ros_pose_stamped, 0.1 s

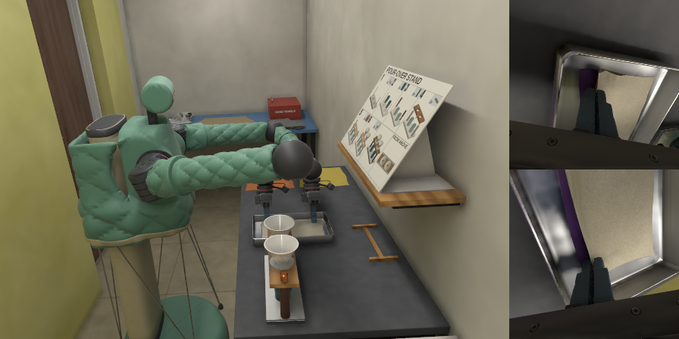R 489 -123 850, -2 -38 -93, -5 -93 38, 3. L 681 -133 849, -2 -37 -93, -4 -93 37, 2. Base. Camera 398 -1450 1626, 4 93 -38, 100 -6 -6
right_pose: {position: {x: 0.4889, y: -0.1226, z: 0.8501}, orientation: {x: 0.981, y: -0.024, z: -0.004, w: 0.192}}
right_gripper: {position: 0.0027}
left_pose: {position: {x: 0.6813, y: -0.1328, z: 0.8490}, orientation: {x: 0.982, y: -0.023, z: -0.005, w: 0.188}}
left_gripper: {position: 0.0021}
base: {forward: 0.0000, left: 0.0000, turn_left: 0.000}

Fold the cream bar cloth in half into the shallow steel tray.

right_pose: {position: {x: 0.4889, y: -0.1229, z: 0.8504}, orientation: {x: 0.981, y: -0.024, z: -0.003, w: 0.192}}
right_gripper: {position: 0.0167}
left_pose: {position: {x: 0.6812, y: -0.1328, z: 0.8489}, orientation: {x: 0.982, y: -0.023, z: -0.005, w: 0.189}}
left_gripper: {position: 0.0171}
base: {forward: 0.0001, left: -0.0001, turn_left: 0.000}
